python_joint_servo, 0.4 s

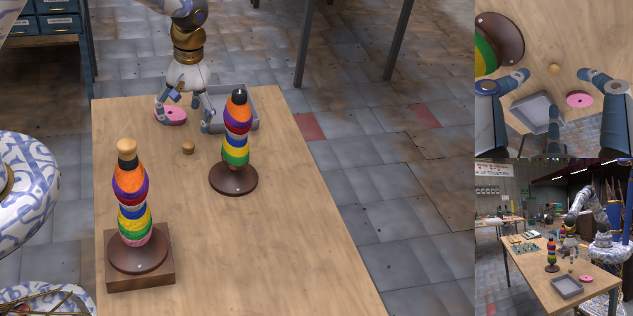R joints 27 28 27 104 -15 52 -96, 508 -51 903, -1 0 -100, -21 98 0, 82, tips 0 -49 147, 42 24 147, -42 24 147. Torso joints 484. Base. Camera 46 -844 1610, 45 59 -67, 82 -56 6
arm.servo_j([0.476, 0.490, 0.463, 1.808, -0.267, 0.911, -1.678])
arm.gripper.move(0.082)
arm.move_thumb(0.000, -0.049, 0.147)
arm.move_index(0.042, 0.024, 0.147)
arm.move_middle(-0.042, 0.024, 0.147)
torso.move(0.484)
base.move(0.000, 0.000, 0.000)

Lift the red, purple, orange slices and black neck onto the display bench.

arm.servo_j([0.568, 0.357, 0.480, 1.700, -0.177, 1.140, -1.778])
arm.gripper.move(0.084)
arm.move_thumb(0.000, -0.050, 0.147)
arm.move_index(0.043, 0.025, 0.147)
arm.move_middle(-0.043, 0.025, 0.147)
